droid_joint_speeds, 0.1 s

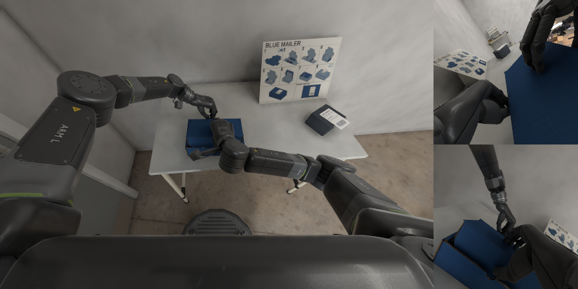R joints 47 24 -76 124 -7 -87 74, 433 7 112, 39 12 -91, 90 12 41, 55, tips 16 11 125, 22 81 125, 4 82 125, -13 79 122, -27 79 109. L joints 90 15 -127 49 -6 51 94, 568 30 65, -11 -22 -97, -15 97 -20, 0, tips 15 -44 124, 21 -54 126, 4 -51 125, -13 -51 122, -27 -52 110. Torso joints 293. Base. Head 0 55. Camera 83 1 590, 54 0 -84, 0 -100 0

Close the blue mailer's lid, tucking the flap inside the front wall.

[0.14, -0.09, 0.19, -0.03, 0.74, -0.28, -0.17, 0.58, 0.000, 0.000, 0.000, 0.000, 0.000, 0.000, 0.000, 0.000, 0.000, 0.000, 0.000, 0.000, 0.000, 0.000, 0.000, 0.02, 0.01, 0.00, 0.03, 0.00, -0.01, 0.01, 1.00, 0.000, 0.000, 0.000, 0.000, 0.000, 0.000, 0.000, 0.000, 0.000, 0.000, 0.000, 0.000, 0.000, 0.000, 0.000, -0.004, 0.000, 0.000, 0.00, 0.00, 0.00]
